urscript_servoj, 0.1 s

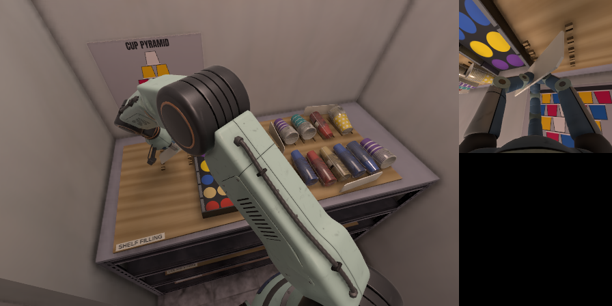R joints -22 43 78 -37 49 20, 627 145 157, 31 -33 -89, 88 45 14, 0, tips 0 -11 146, 5 2 146, -6 3 145. Torso joints 307. Base. Camera 40 177 737, 59 -28 -75, -43 -90 0
servoj([-0.3882, 0.7584, 1.3587, -0.6401, 0.8591, 0.3515])
rq_move(255)
set_thumb([0.000, -0.011, 0.146])
set_index([0.005, 0.002, 0.146])
set_middle([-0.006, 0.003, 0.145])
set_torso([0.307])
set_base([0.000, 0.000, 0.0000])

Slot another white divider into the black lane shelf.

servoj([-0.3305, 0.7558, 1.3582, -0.5625, 1.0356, 0.5546])
rq_move(219)
set_thumb([0.000, 0.009, 0.134])
set_index([-0.021, -0.012, 0.124])
set_middle([0.018, -0.010, 0.126])
